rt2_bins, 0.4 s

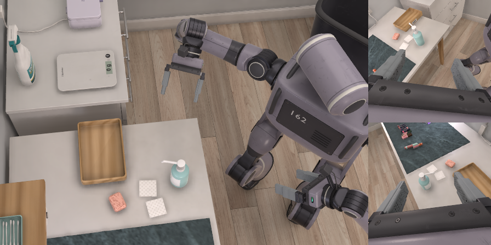R 371 -376 340, 75 31 -58, 40 -92 3, 94. L 403 52 326, -2 -83 -56, -91 24 -32, 94. Camera 1089 77 1706, -41 -25 -88, -59 80 6

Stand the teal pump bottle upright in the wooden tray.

0 140 131 103 139 151 116 0 128 128 128 128 128 128 0
